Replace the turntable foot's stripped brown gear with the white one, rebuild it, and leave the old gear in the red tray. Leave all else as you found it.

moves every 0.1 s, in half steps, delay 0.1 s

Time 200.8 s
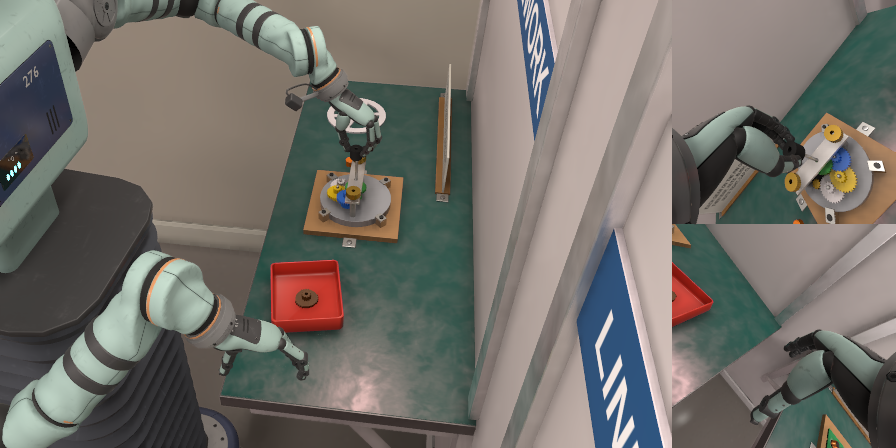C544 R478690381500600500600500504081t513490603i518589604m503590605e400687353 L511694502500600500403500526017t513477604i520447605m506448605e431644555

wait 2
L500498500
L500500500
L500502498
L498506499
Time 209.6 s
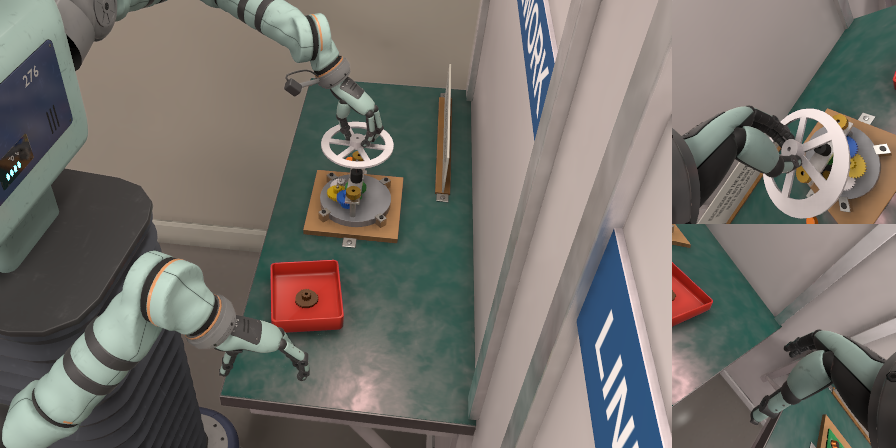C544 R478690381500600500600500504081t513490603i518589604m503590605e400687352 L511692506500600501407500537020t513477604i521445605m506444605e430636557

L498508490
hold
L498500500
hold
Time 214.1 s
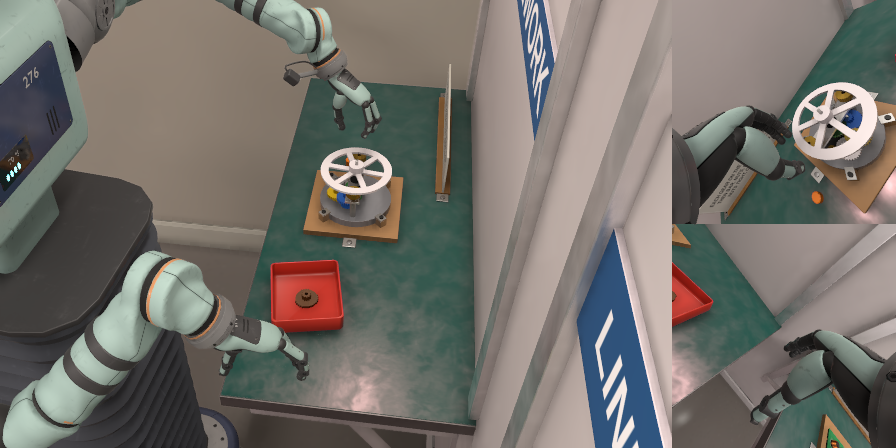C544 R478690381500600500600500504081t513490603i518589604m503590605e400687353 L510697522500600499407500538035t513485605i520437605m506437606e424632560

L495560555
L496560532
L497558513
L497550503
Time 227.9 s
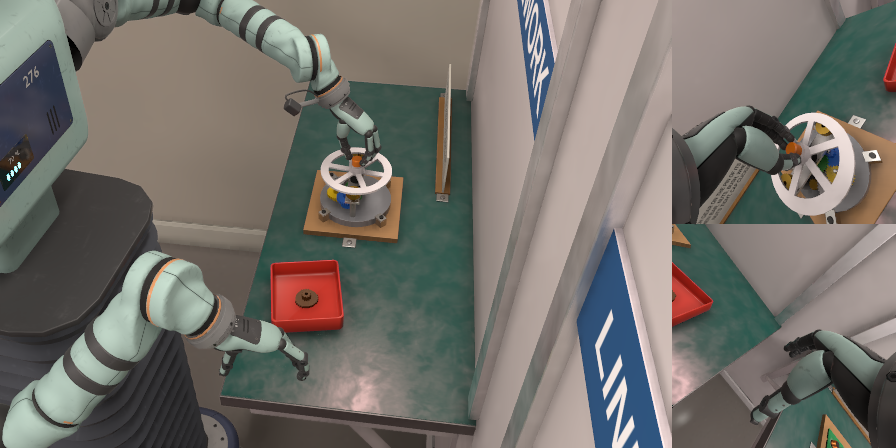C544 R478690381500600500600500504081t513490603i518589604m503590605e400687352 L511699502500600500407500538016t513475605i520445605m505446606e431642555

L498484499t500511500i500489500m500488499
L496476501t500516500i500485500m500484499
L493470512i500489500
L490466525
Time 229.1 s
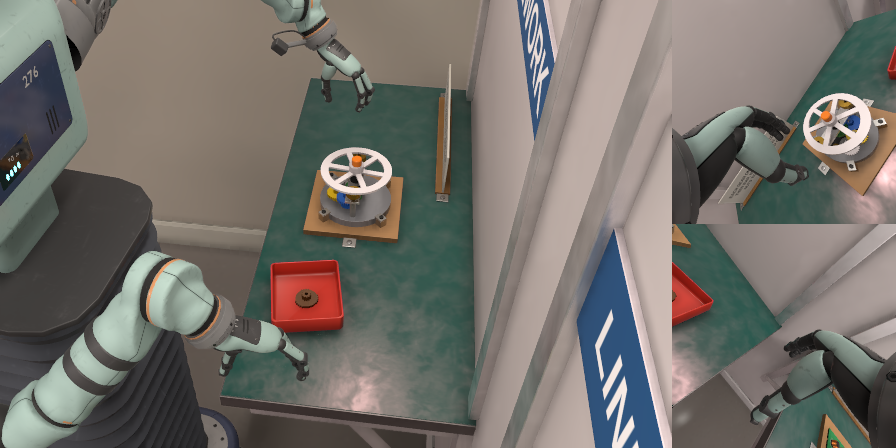C544 R478690381500600500600500504081t513490603i518589604m503590605e400687352 L505681523500600500407500538050t513492605i520429605m505429605e421616563

L498496499
hold
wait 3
L496498499
hold
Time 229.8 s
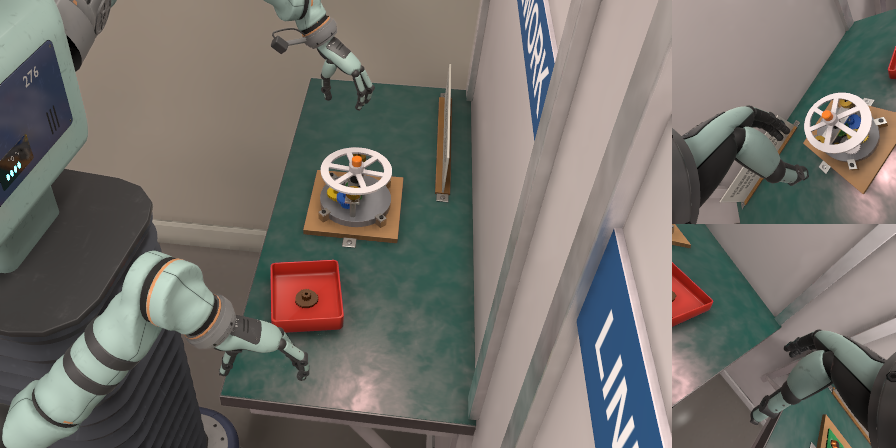C544 R478690381500600500600500504081t513490603i518589604m503590605e400687352 L505681523500600500407500538050t513492605i520429605m505429605e421615563

hold
hold
hold
hold
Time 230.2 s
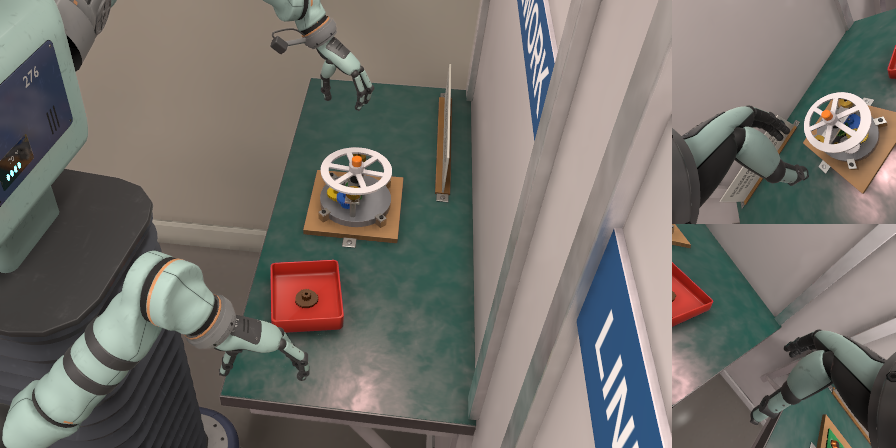C544 R478690381500600500600500504081t513490603i518589604m503590605e400687352 L505681523500600500407500538050t513492605i520429605m505429605e420615563

hold
hold
hold
hold
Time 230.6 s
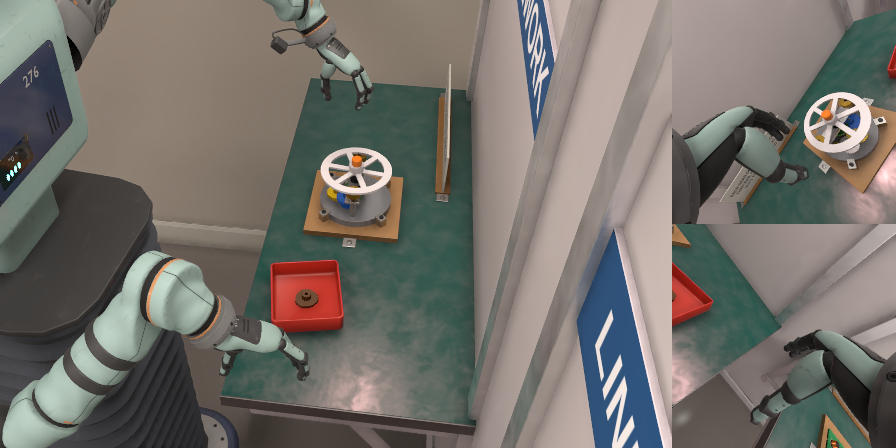C544 R478690381500600500600500504081t513490603i518589604m503590605e400687352 L505681523500600500407500538050t513492605i520429605m505429605e420615563

done
